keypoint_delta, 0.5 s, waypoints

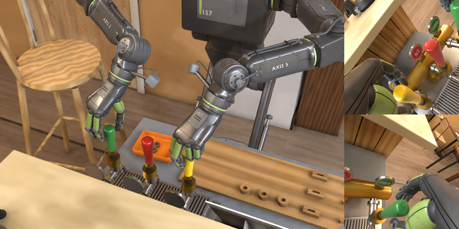R -175 738 803, 0 100 1, -78 0 -62, 35, tips 15 22 124, 24 71 126, 6 72 126, -10 41 62, -22 39 56. L 26 738 713, 0 100 1, 78 0 63, 35, tips 15 -22 124, 24 -71 125, 6 -72 126, -10 -40 63, -21 -40 57. Base. Camera 985, -1 65 76, 100 2 0

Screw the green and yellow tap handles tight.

R498500501461500516542500483t500500500i500500500m500501500r500501504l500500503 L499500500459501524540501474t500501500i501499500m500500500r500500503l500500502 B500500500
